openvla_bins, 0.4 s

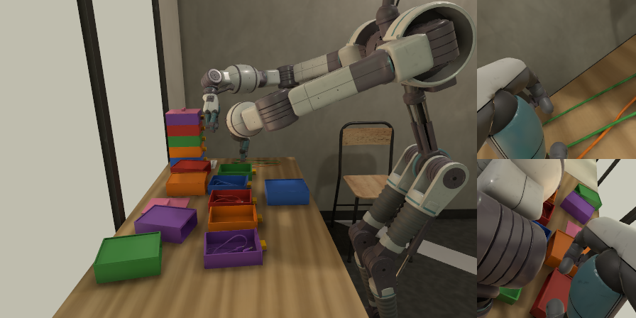R -111 -127 1440, 4 95 30, -12 31 -94, 24, tips 24 27 133, 25 89 135, 9 54 93. L 30 2 1608, 3 94 33, -13 33 -94, 29, tips 24 -24 134, 24 -92 136, 9 -54 93. Base. Camera 509, -3 -95 -31

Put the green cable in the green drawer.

128 128 128 128 128 128 53 128 128 128 128 128 128 128 128 128 145 136 134 128 128 128 61 128 128 128 128 128 128 128 128 128 128 128 128
